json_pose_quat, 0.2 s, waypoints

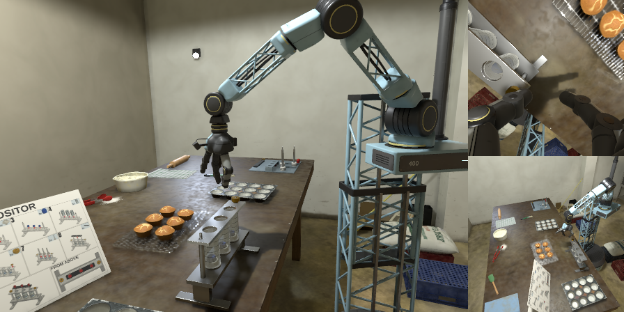R 46 -712 259, 0 0 -100, -94 -33 0, 41, tips 0 -33 175, 30 124 157, 0 31 178, -30 125 157. Base. Camera 1128 -757 566, -98 8 -20, 9 100 -3
{"arm": {"position": [0.046, -0.712, 0.259], "rotation": [0.000, 0.815, -0.579, 0.001], "gripper": 0.041, "thumb": [0.000, -0.033, 0.175], "index": [0.030, 0.124, 0.157], "middle": [0.000, 0.031, 0.178], "ring": [-0.030, 0.125, 0.157]}, "base": [0.000, 0.000, 0.000]}

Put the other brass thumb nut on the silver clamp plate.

{"arm": {"position": [0.034, -0.722, 0.254], "rotation": [0.000, 0.837, -0.547, 0.001], "gripper": 0.042, "thumb": [0.000, -0.033, 0.176], "index": [0.030, 0.125, 0.157]}, "base": [0.000, 0.000, -0.001]}
